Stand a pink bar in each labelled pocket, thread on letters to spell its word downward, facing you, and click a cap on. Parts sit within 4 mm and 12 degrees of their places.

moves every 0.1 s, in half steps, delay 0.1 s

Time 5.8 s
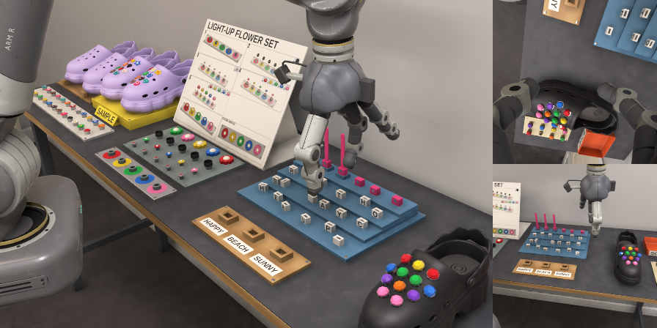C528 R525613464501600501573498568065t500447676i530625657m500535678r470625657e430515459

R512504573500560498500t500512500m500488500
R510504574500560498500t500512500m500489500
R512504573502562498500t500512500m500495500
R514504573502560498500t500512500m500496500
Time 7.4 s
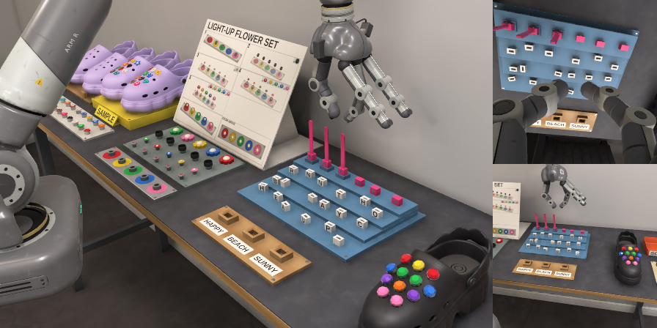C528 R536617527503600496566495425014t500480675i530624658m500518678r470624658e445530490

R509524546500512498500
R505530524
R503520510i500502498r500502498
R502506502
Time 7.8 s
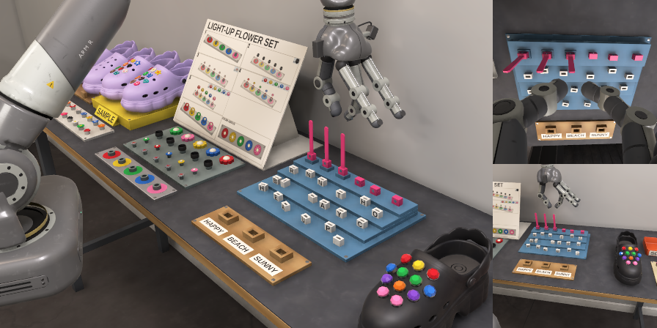C528 R538622538503600495558494418016t500479676i530623658m500518678r470623658e449537497

R500500500
hold
R498502500
R498512500500498500500
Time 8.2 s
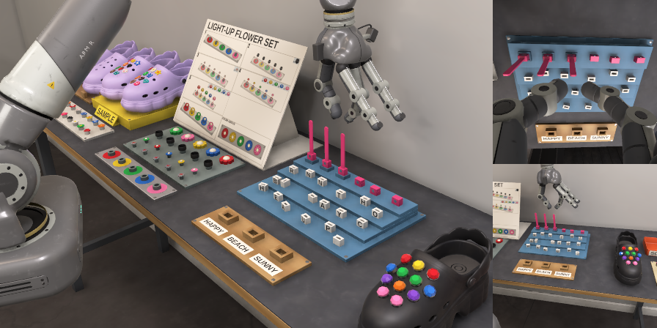C528 R538622538503600496558494419016t500479676i530623659m500518678r470623659e449537497

R498522498
R500528498500498500500
R500528500
R498526500
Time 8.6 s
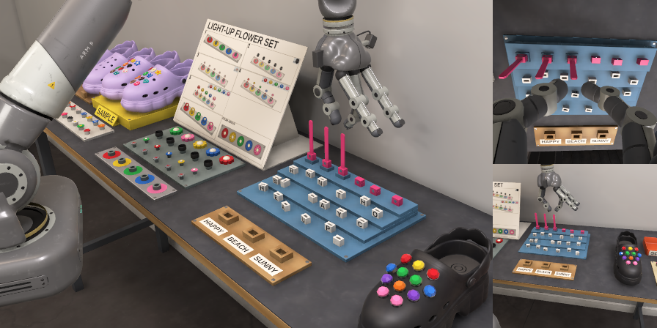C528 R538627538503600496559494419016t500479676i530623659m500518678r470623659e449537497

R500526500
R500526500
R500524500
R500518500
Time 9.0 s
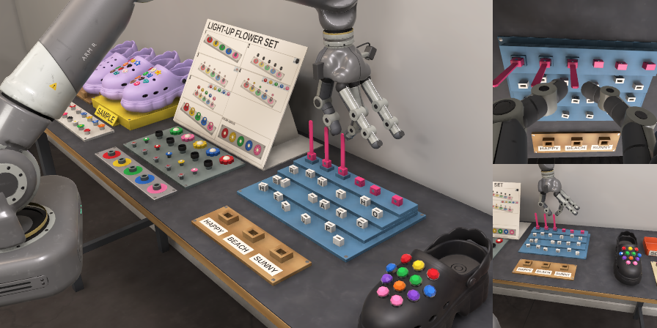C528 R537633538503600496559495419016t500479676i530623659m500518678r470623659e450539498

R500514500
hold
hold
hold
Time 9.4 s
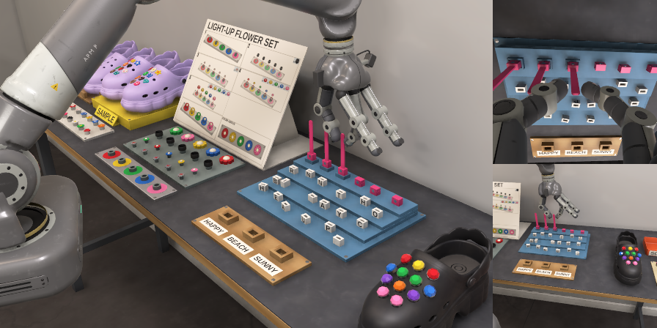C528 R537636538503600496559494419016t500479676i530623659m500518678r470623659e451539498

hold
Rt500505500i500502498m500496500r500502498
hold
Rt500505500m500496500
Rt500502499i500502498m500498499r500502498
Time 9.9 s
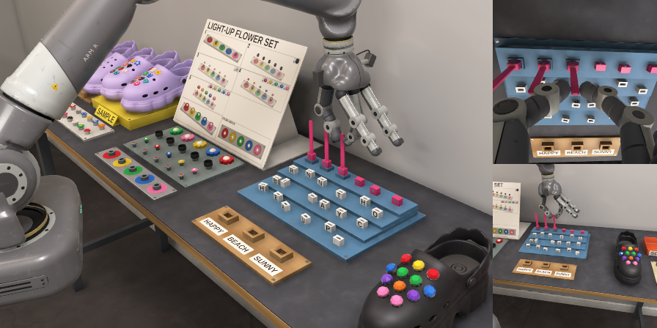C528 R537636538503600496559494419009t500483676i530622659m500515678r470622659e451539498

Rt500504498i500499500m500493497r500499500
Ri500496504r500496504
R500496500i500494505r500494505
R500480500i500495504r500495504
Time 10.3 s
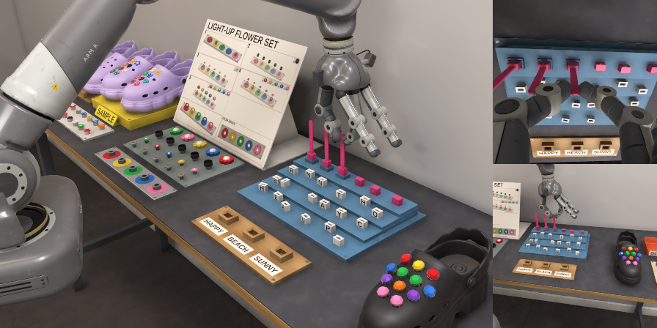C528 R537636538503600496559494419006t500484675i530618663m500514677r470618663e451539498

R495468490i500495503r500495503
R478472461i500496503r500496503
R460486432i500497502r500497502
R449498417i500496503r500496503
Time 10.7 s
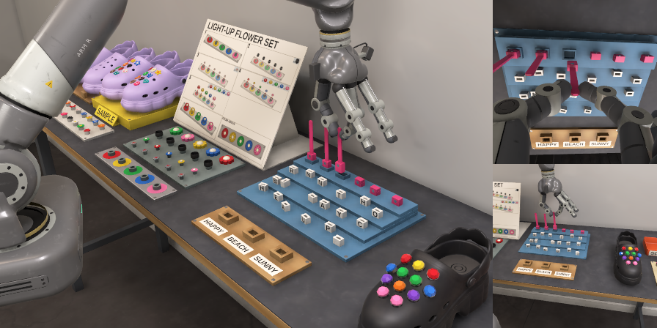C528 R534631533504600496559494419006t500484675i530612667m500514677r470612667e448535496

R447504413i500498501r500498501
R449508411
R449508411500502502500
R447508411i500497502r500497502
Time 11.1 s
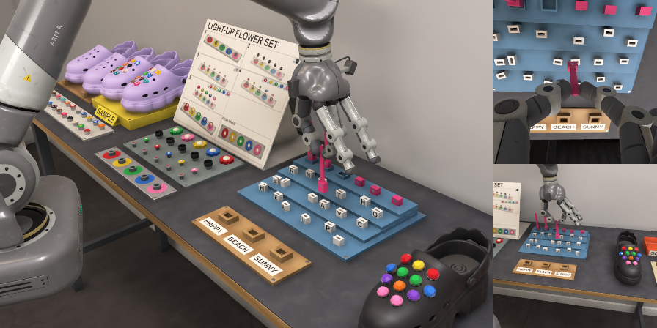C528 R523632514504600496559495419006t500484675i530609669m500514677r470609669e437523485

R447508411
R447508413
R449508413
R451508413
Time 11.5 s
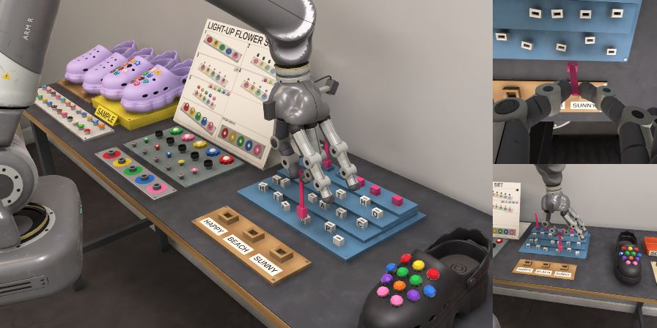C528 R511634494504600497558495419006t500484675i530606671m500514677r470606671e427516475

R453508421500502500500
R464506440
R476504461
R489502481498500502500
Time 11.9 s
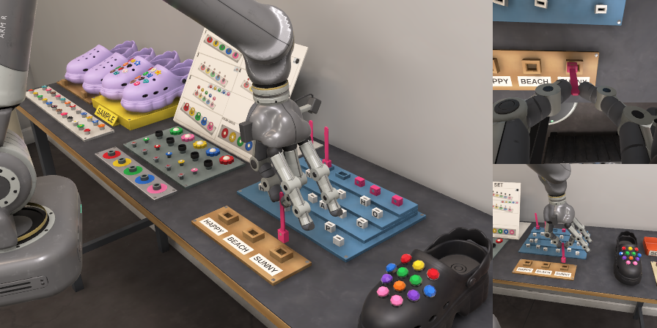C528 R502635479504600497558495418006t500484675i530606671m500514677r470606671e419512468

hold
hold
hold
hold
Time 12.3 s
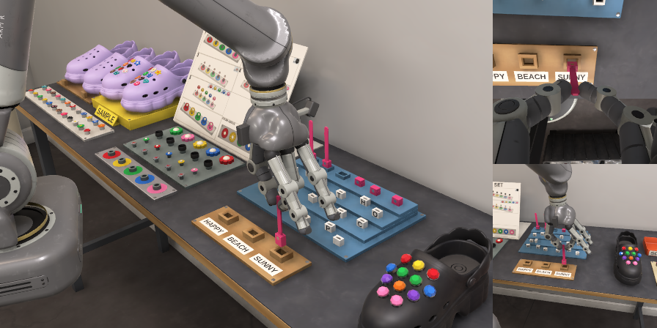C528 R501635477503600496558495418006t500484675i530606671m500514677r470606671e418511467

hold
R500504500498498500500
R500508500
R498512502498498500500
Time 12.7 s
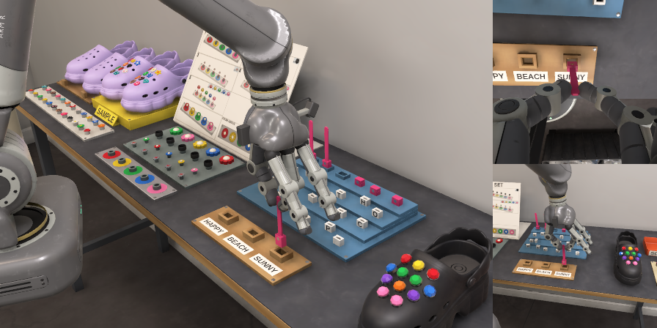C528 R501636477503600496558495419006t500484675i530606671m500514677r470606671e418512467

R498516502
R500516500
R502516498
R500516498
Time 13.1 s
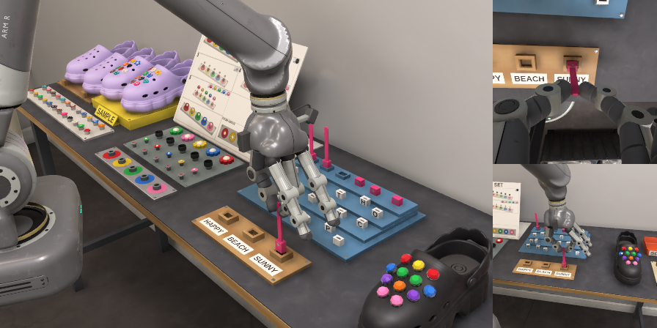C528 R501639477503600495559494419006t500484675i530606671m500514677r470606671e420512468

R498514500
R500508502
R500502500
R500500500
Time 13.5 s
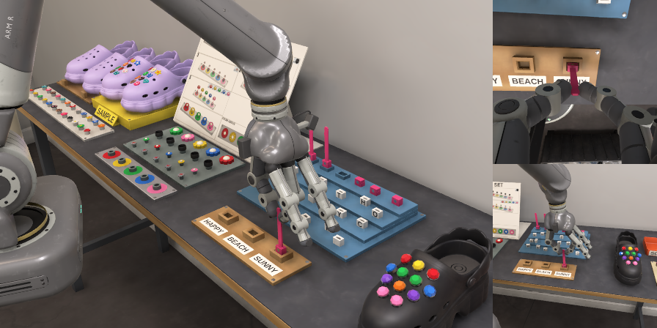C528 R501642478503600495559494419006t500484675i530606671m500514677r470606671e421513469

hold
Rm500496499
Rt500501500m500499500
Rt500499500m500501500
Rt500498500m500502500
Rt500498500
Rt500498500
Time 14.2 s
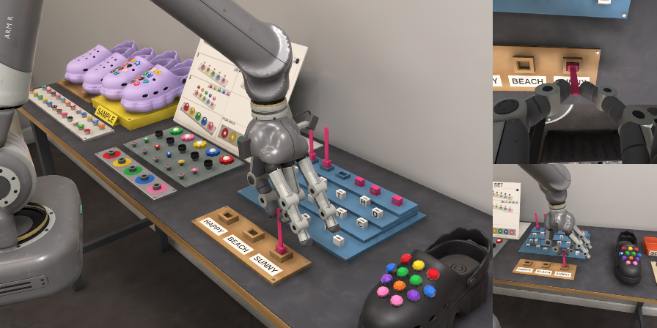C528 R501642477503600495559494419009t500483675i530606671m500515678r470606671e421513469

R500496500t500498500i500504497m500501500r500504497
R500482500t500498500i500511492m500501500r500511492
R500462502i500513491m500502500r500512491
R505438510i500512490r500512490
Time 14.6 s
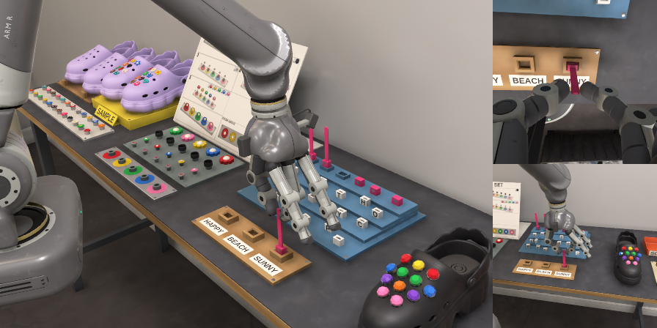C528 R501640478503600495559494419012t500481675i530610668m500517678r470610668e420512469

R512426525i500508493r500509493
R523448557t500499500i500506495r500506495
R535480584
R542498598
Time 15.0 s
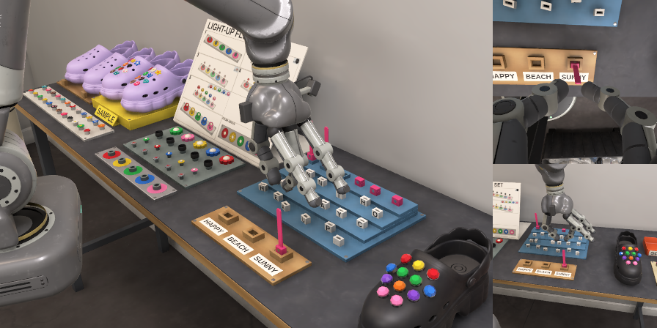C528 R504627484504600495559494419015t500480676i530623658m500518678r470624657e417511468

R540500598r500503497
R538500596502500500500r500503497
R540500598
R540500598
